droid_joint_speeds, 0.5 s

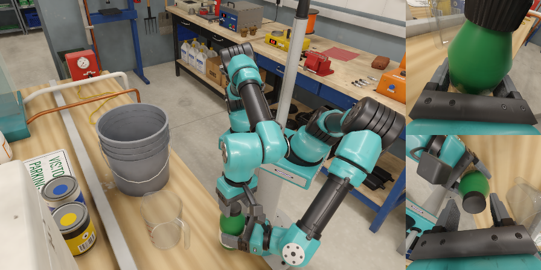R joints -39 54 66 -16 74 158, 648 152 174, 1 0 -100, 92 -38 1, 57. L joints 9 44 92 74 67 43, 649 145 66, 24 -96 -14, -97 -24 -1, 71. Camera 1095 386 783, -64 -49 -60, -61 80 0

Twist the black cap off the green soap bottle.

[0.00, 0.01, 0.02, 0.00, -0.02, 0.00, 0.82, 0.00, 0.00, 0.00, 0.00, 0.00, 0.00, 0.35]
